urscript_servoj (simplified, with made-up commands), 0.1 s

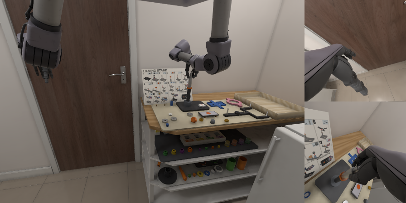R joints -2 12 100 -25 -98 87, 379 -446 250, 0 0 -100, -1 -100 0, 23, tips 16 27 125, 22 63 126, 5 66 125, -12 43 56, -28 41 50. L joints 21 21 79 22 -64 -4, 592 425 272, 0 0 -100, -100 0 0, 96, tips 15 12 123, 26 -105 124, 5 -106 125, -16 -106 122, -40 -102 103. Torso joints 788. Base. Camera -395 246 471, 83 -41 -38, -44 -90 1
right: servoj([-0.0347, 0.2152, 1.7510, -0.4368, -1.7131, 1.5213])
right: rq_move(195)
right: set_thumb([0.016, 0.027, 0.125])
right: set_index([0.022, 0.063, 0.126])
right: set_middle([0.005, 0.066, 0.125])
right: set_ring([-0.012, 0.043, 0.056])
right: set_little([-0.028, 0.041, 0.050])
left: servoj([0.3696, 0.3630, 1.3740, 0.3911, -1.1114, -0.0775])
left: rq_move(0)
left: set_thumb([0.015, 0.012, 0.123])
left: set_index([0.026, -0.105, 0.124])
left: set_middle([0.005, -0.106, 0.125])
left: set_ring([-0.016, -0.106, 0.122])
left: set_little([-0.040, -0.102, 0.103])
set_torso([0.788])
set_base([0.000, 0.000, 0.0000])

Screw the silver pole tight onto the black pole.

right: servoj([-0.0840, 0.2519, 1.8608, -0.4024, -1.7415, 1.4651])
right: rq_move(144)
right: set_thumb([0.015, 0.016, 0.125])
right: set_index([0.023, 0.078, 0.125])
right: set_middle([0.005, 0.076, 0.125])
right: set_ring([-0.012, 0.040, 0.062])
right: set_little([-0.027, 0.038, 0.055])
left: servoj([0.3666, 0.3633, 1.3768, 0.3912, -1.1119, -0.0764])
set_base([0.000, 0.000, 0.0003])
